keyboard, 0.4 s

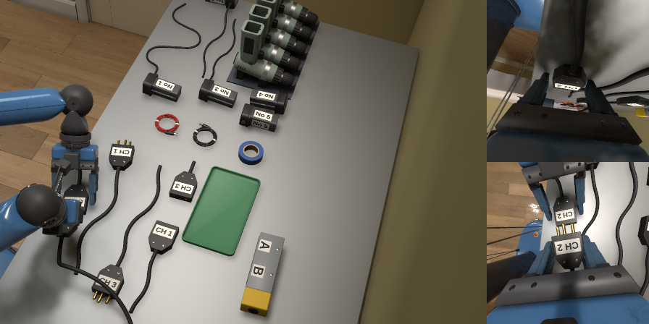R -288 1188 713, 0 89 45, 100 1 -1, 54. L -287 1252 801, -1 77 -64, 100 1 -1, 70. Camera 1273, 6 80 59, 100 -8 0

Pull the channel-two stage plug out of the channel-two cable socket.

R> d5 r30 w1 i1 l1 x10 L> d3 r31 w6 k1 q1
